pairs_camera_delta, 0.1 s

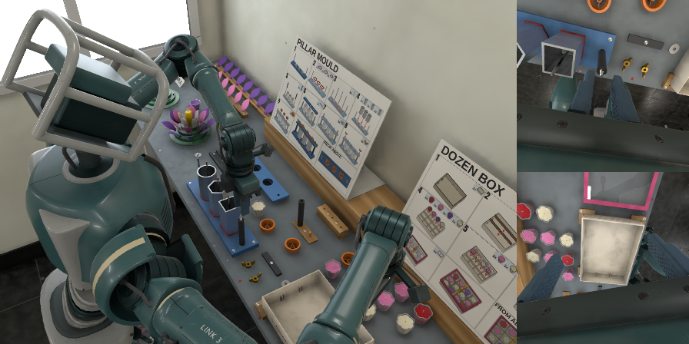R 203 244 869, 2 75 66, -66 50 -55, 110. L -41 85 1168, 1 75 66, 48 58 -67, 22. Base. Camera 992, -1 -75 -66

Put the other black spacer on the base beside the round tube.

R: position x=+0 y=+0 z=+0 | L: position x=+27 y=-11 z=+7 rotation rx=+0.0 ry=-0.2 rz=+0.1 | base forward=+0 left=+0 turn_left=+0.0
